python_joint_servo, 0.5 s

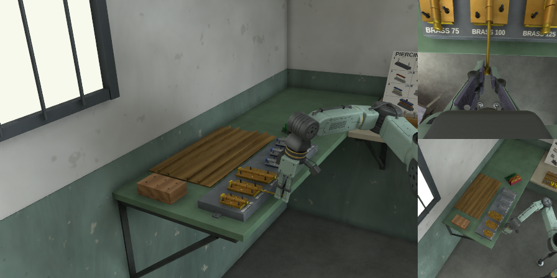R joints 60 94 -75 130 89 -94 69, 640 35 53, 25 1 -97, 3 -100 0, 11. Torso joints 617. Base. Camera 94 1171 768, 54 -75 -38, -82 -56 -6
arm.servo_j([1.043, 1.635, -1.312, 2.268, 1.556, -1.637, 1.199])
arm.gripper.move(0.011)
torso.move(0.617)
base.move(0.000, 0.000, 0.000)

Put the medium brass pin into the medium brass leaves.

arm.servo_j([0.978, 1.645, -1.347, 2.112, 1.518, -1.609, 1.112])
arm.gripper.move(0.007)
